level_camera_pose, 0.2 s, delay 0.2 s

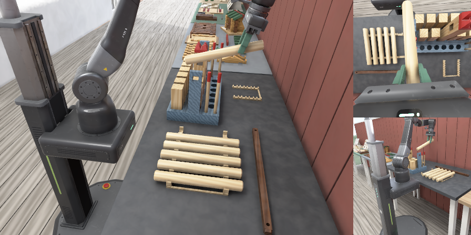R 233 287 875, -25 97 5, 12 -2 99, 33. Base. Camera 1454, 1 56 83, 100 -1 0
R558572469475597505512498599033 B500500500

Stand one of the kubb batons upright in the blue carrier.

R572566489505600504507495600001
